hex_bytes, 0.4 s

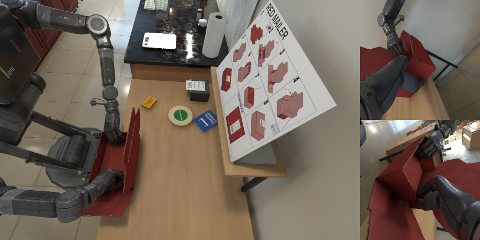R -198 792 214, 53 85 6, 3 -8 100, 0, tips 15 40 124, 20 53 124, 5 52 124, -12 50 119, -28 52 109. L -253 826 443, 31 91 -26, 14 23 96, 12, tips 15 -38 122, 20 -65 125, 4 -64 124, -12 -64 121, -28 -63 109. Base. Camera 1647, 6 82 56, 100 -7 0

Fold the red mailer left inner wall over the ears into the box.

81192380B800800800FFF7EE76184A8098558317FB81B80A7F882381580080080080990F7C069B839882FFF80B7FE8008018027FF7F98227FD7FE80E80A80C811801800800800
